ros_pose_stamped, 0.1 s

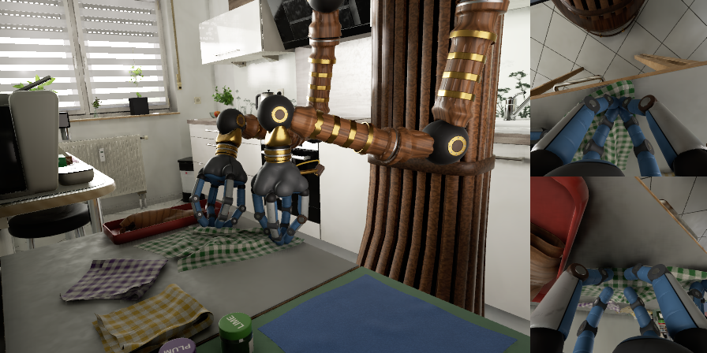R 590 -169 787, 42 28 -87, 10 93 35, 34, tips 0 -26 178, 27 0 178, 0 28 178, -28 0 179. L 514 8 779, 0 -1 -100, -54 84 -1, 5, tips 0 12 179, 12 0 179, 0 -12 179, -12 0 179. Base. Camera 1007 630 1100, -58 -79 -22, -80 60 -5
right_pose: {position: {x: 0.5896, y: -0.1690, z: 0.7865}, orientation: {x: 0.088, y: 0.962, z: 0.163, w: 0.201}}
right_gripper: {position: 0.0342}
right_thumb: {thumb_x: 0.0000, thumb_y: -0.0262, thumb_z: 0.1780}
right_index: {index_x: 0.0272, index_y: 0.0003, index_z: 0.1784}
right_middle: {middle_x: 0.0001, middle_y: 0.0276, middle_z: 0.1785}
right_ring: {ring_x: -0.0278, ring_y: -0.0001, ring_z: 0.1788}
left_pose: {position: {x: 0.5144, y: 0.0081, z: 0.7789}, orientation: {x: 0.282, y: -0.959, z: 0.003, w: 0.001}}
left_gripper: {position: 0.0045}
left_thumb: {thumb_x: 0.0000, thumb_y: 0.0121, thumb_z: 0.1790}
left_index: {index_x: 0.0117, index_y: -0.0002, index_z: 0.1792}
left_middle: {middle_x: 0.0001, middle_y: -0.0120, middle_z: 0.1792}
left_ring: {ring_x: -0.0122, ring_y: 0.0001, ring_z: 0.1791}
base: {forward: 0.0000, left: 0.0000, turn_left: 0.000}

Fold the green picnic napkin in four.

right_pose: {position: {x: 0.5834, y: -0.1697, z: 0.7847}, orientation: {x: 0.103, y: 0.960, z: 0.161, w: 0.204}}
right_gripper: {position: 0.0373}
right_thumb: {thumb_x: 0.0000, thumb_y: -0.0297, thumb_z: 0.1800}
right_index: {index_x: 0.0278, index_y: 0.0000, index_z: 0.1787}
right_middle: {middle_x: 0.0001, middle_y: 0.0277, middle_z: 0.1784}
right_ring: {ring_x: -0.0279, ring_y: -0.0001, ring_z: 0.1787}
left_pose: {position: {x: 0.5138, y: 0.0091, z: 0.7762}, orientation: {x: 0.282, y: -0.959, z: 0.003, w: 0.000}}
left_gripper: {position: 0.0039}
left_thumb: {thumb_x: 0.0000, thumb_y: 0.0118, thumb_z: 0.1790}
left_index: {index_x: 0.0116, index_y: -0.0002, index_z: 0.1782}
left_middle: {middle_x: 0.0010, middle_y: -0.0111, middle_z: 0.1782}
left_ring: {ring_x: -0.0116, ring_y: 0.0000, ring_z: 0.1790}
base: {forward: -0.0001, left: 0.0000, turn_left: 0.000}
